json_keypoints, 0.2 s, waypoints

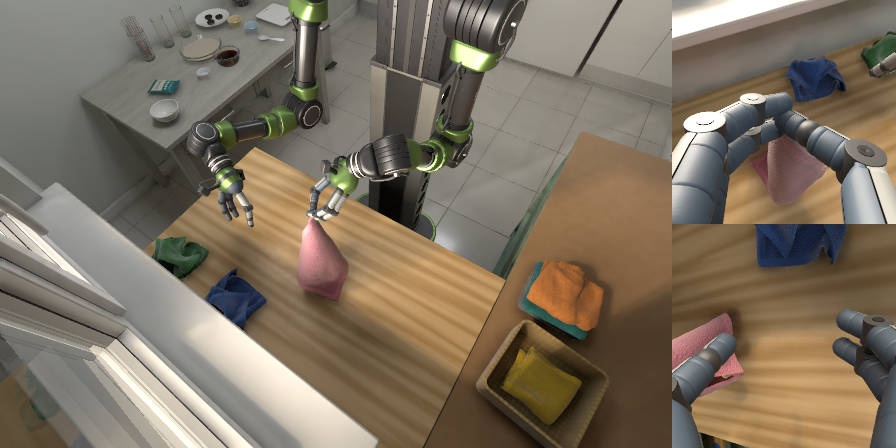R 562 -170 1016, 34 34 -87, -2 -93 -37, 74, tips 0 -46 145, 12 47 147, -12 45 147. L 493 57 1137, 79 -27 -56, -40 -90 -14, 0, tips 0 2 140, 12 -3 143, -12 -6 145. Base. Camera 820 407 1833, -40 -35 -85, -57 82 -7
{"right": {"points": [520.7, -211.7, 1120.6, 562.6, -126.6, 1033.3, 560.7, -214.1, 998.0], "thumb": [0.0, -45.5, 145.5], "index": [11.5, 46.8, 146.6], "middle": [-11.5, 45.2, 146.6]}, "left": {"points": [398.5, 89.0, 1203.9, 489.0, 48.0, 1135.7, 497.0, 66.1, 1138.5], "thumb": [0.0, 1.8, 140.5], "index": [11.5, -2.6, 143.4], "middle": [-11.5, -5.7, 145.1]}, "base": [0.0, 0.0, 0.000]}

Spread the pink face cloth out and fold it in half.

{"right": {"points": [507.9, -201.9, 1116.8, 548.1, -117.4, 1031.0, 560.5, -193.7, 1001.6], "thumb": [0.0, -35.5, 145.4], "index": [11.5, 37.8, 146.6], "middle": [-11.5, 37.2, 146.6]}, "left": {"points": [398.6, 88.8, 1203.9, 489.1, 47.9, 1135.8, 497.1, 66.0, 1138.6], "thumb": [0.0, -8.4, 135.0], "index": [11.5, 7.2, 138.5], "middle": [-11.5, 6.8, 139.1]}}
